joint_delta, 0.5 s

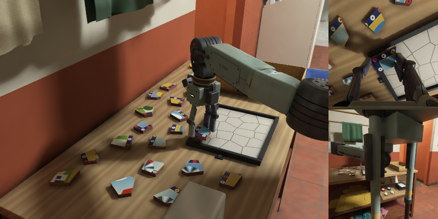R joints -43 101 87 101 79 91 -14, 728 -75 51, 1 0 -100, -70 -71 -1, 60. Torso joints 554. Base. Camera 707 776 560, 14 -87 -47, -99 -16 0

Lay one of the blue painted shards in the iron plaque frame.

R500499501502501498499494 B500500500
